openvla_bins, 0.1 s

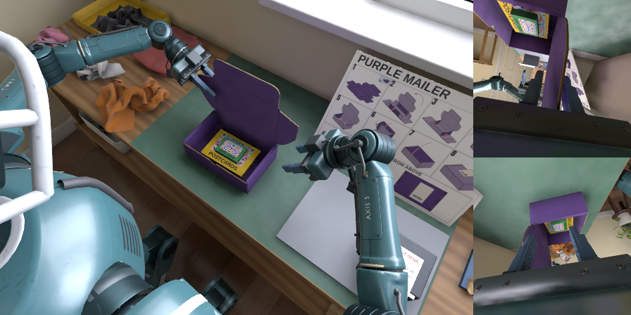R 142 2 698, -49 9 87, -58 71 -40, 55. L -59 -193 811, 72 68 14, 59 -70 39, 30. Base. Camera 1480, -4 -52 -85

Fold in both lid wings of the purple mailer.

140 115 133 136 118 134 128 129 128 128 128 128 128 4 128 128 128
